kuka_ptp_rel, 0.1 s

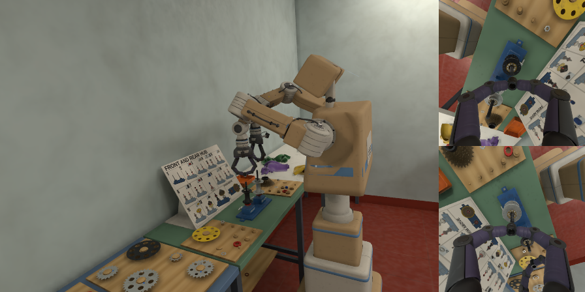R joints 123 -2 -113 83 -71 34 24, 398 -68 1041, 0 0 -100, -87 49 0, 11, tips 0 -15 129, 0 13 130. L joints 119 -1 -114 84 -68 30 25, 405 74 1008, 0 0 -100, 87 50 0, 11, tips 0 15 129, 0 -13 130. Torso joints 519. Base. Camera -198 1174 1426, 54 -81 -20, -84 -53 -11

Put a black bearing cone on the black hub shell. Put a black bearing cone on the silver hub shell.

R: PTP_REL {A1 -0.49, A2 -0.69, A3 -0.26, A4 -0.88, A5 0.18, A6 -0.11, A7 -0.12}
R: GRIP(0.0)
L: GRIP(0.0)
